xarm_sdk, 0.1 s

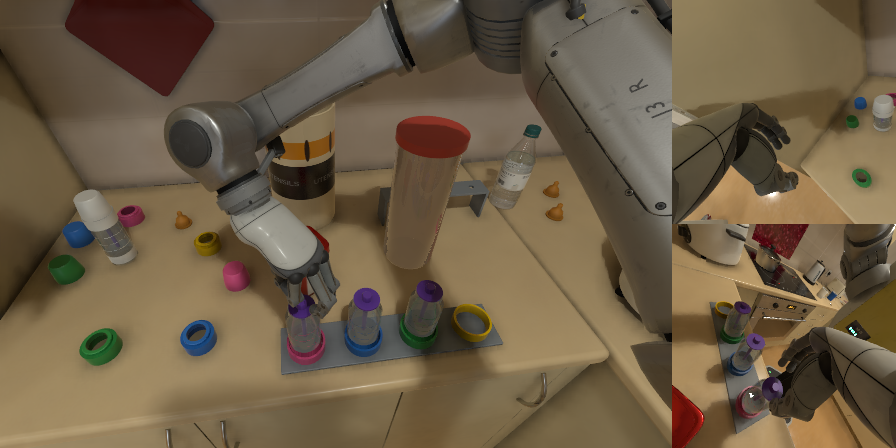R 421 0 166, 0 0 -100, -75 -67 0, 50, tips 13 18 134, 26 84 135, 7 84 135, -11 45 66. L 379 387 387, 0 0 -100, -36 -93 0, 45, tips 14 -21 134, 25 -81 135, 7 -81 135, -11 -44 71. Base. Head -8 42. Camera 136 -9 546, 73 -10 -67, -14 -99 0
right.set_servo_cartesian([421.1, 0.4, 165.8, -180.0, 0.0, -48.3])
right.set_gripper_position(410)
right.move_thumb(13.2, 17.7, 133.8)
right.move_index(25.7, 83.8, 134.9)
right.move_middle(7.2, 84.1, 135.1)
right.move_ring(-11.4, 44.7, 66.3)
left.set_servo_cartesian([379.3, 387.1, 387.4, 180.0, -0.3, -20.8])
left.set_gripper_position(366)
left.move_thumb(13.7, -20.5, 133.9)
left.move_index(25.4, -81.2, 135.3)
left.move_middle(7.1, -81.5, 135.2)
left.move_ring(-10.6, -43.6, 71.3)
base.move(0.0, 0.0, 0.0)
head.move(-7.9, 42.0)

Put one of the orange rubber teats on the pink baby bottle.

right.set_servo_cartesian([425.7, -23.9, 187.8, -180.1, 0.0, -42.1])
right.set_gripper_position(416)
right.move_thumb(13.1, 17.0, 133.8)
right.move_index(25.7, 84.2, 134.9)
right.move_middle(7.1, 83.8, 135.1)
right.move_ring(-10.4, 43.7, 70.7)
left.set_servo_cartesian([403.7, 359.9, 378.4, 179.9, -0.2, -24.7])
left.set_gripper_position(372)
left.move_thumb(14.0, -19.6, 133.9)
left.move_index(25.4, -81.5, 135.4)
left.move_middle(7.2, -81.8, 135.3)
left.move_ring(-10.8, -43.2, 71.3)
base.move(0.1, 0.1, 0.0)
head.move(-7.7, 41.9)
